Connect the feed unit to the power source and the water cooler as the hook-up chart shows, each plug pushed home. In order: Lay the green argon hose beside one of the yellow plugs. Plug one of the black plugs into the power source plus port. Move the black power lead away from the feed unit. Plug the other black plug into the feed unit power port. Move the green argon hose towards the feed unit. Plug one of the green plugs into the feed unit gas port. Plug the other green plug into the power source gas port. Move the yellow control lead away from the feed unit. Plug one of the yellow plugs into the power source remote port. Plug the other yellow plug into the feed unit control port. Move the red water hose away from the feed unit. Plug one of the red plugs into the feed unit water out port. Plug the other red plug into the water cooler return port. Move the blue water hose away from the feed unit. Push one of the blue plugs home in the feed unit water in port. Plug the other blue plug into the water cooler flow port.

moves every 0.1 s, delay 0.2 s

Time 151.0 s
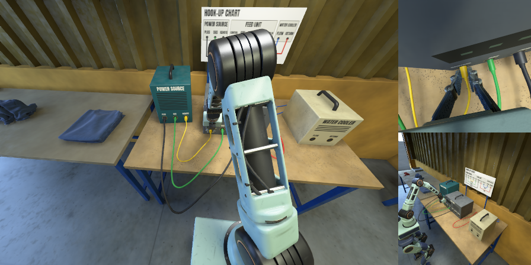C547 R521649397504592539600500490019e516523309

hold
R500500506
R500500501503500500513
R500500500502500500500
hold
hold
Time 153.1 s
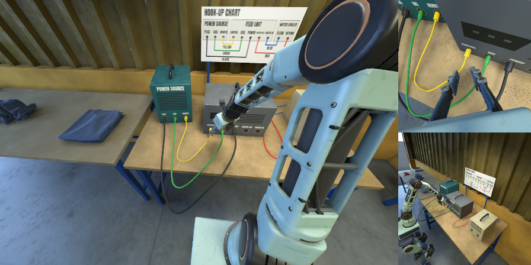C547 R526635379479591536586499551035e546511292

R508497484500493500500
hold
R500501501
hold
hold
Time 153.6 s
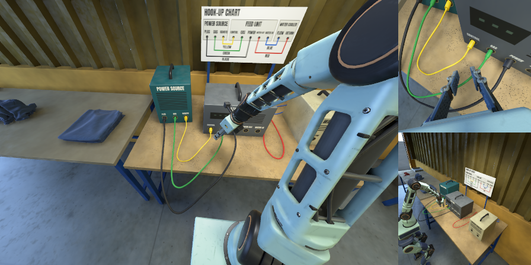C547 R530633371474591532578500563035e551509286

hold
B500499500
B500496500
B500492500
B501488500
B501484500
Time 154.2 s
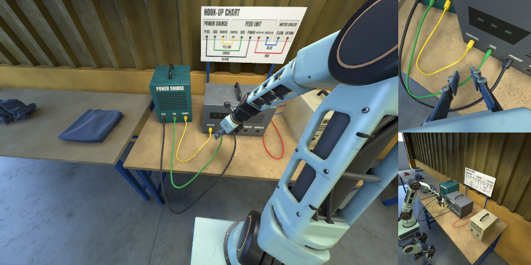C547 R530633371474591532578500563035e551509286

B501480500
B501477500
B502474500
B502471500
B502469500
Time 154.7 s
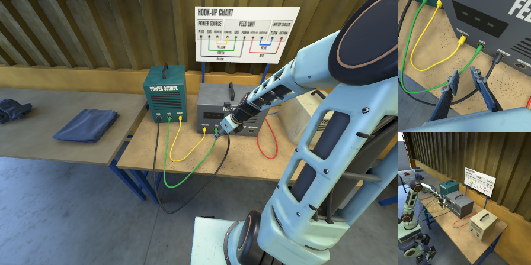C547 R530633371474591532578500563035e550509286

B502467500
B502465500
B502464500
B502462501
B502462501
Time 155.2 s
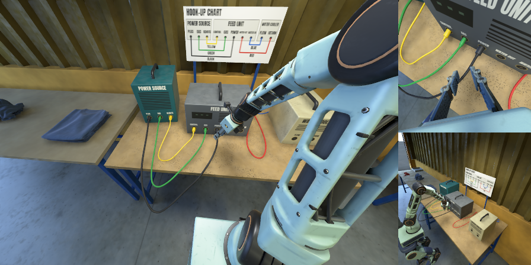C547 R530633371474591532578500563035e549509286

B502461500
B502462500
B502464500
B502464500
B502466500
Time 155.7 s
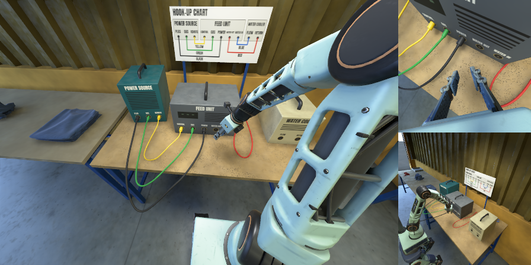C547 R530633371474591532578500563035e549509286

B502468500
B501471500
B501474500
B501477500
B501480500
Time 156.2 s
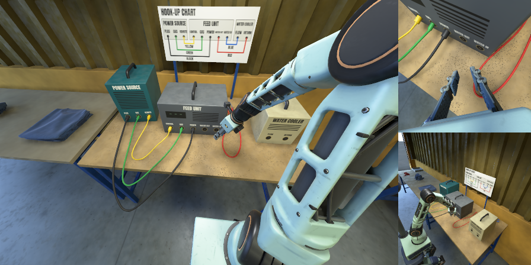C547 R530633371474591532578500563035e550509286

B501483500
B501487500
B501492500
B500496500
hold
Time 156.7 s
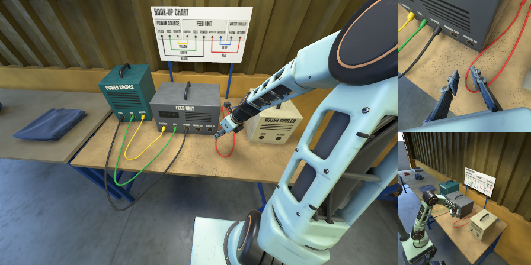C547 R530633371474591532578500563035e550509286

hold
hold
R506504490499497499500
R511507481497493498500
R510507483496489496500
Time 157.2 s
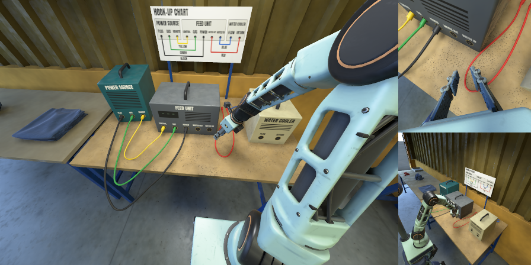C547 R530633371474591532577500563035e551509286

R506505490495487494500
R504504493494486494500
R505503494495485493500
R504503494495485493500
R503504494496485493500
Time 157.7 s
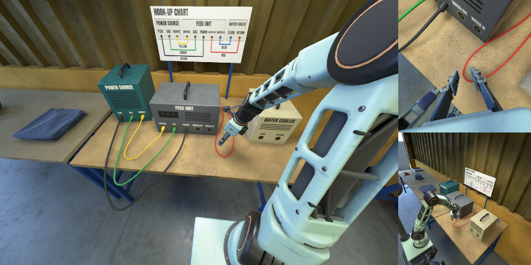C547 R534637364477596518561500579035e552510287

R503504495496485493500
R503504494496485492500
R503504494497485492500
R503505493498485492500
R503506494498486492500
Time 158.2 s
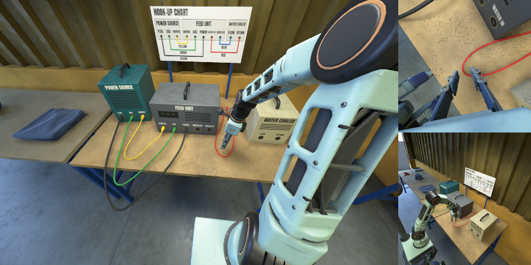C547 R536639360487599505536500593035e550511291

R503508493498486492500
R502513494499489494500
R502516495500494497500
R502511496500497498500
hold
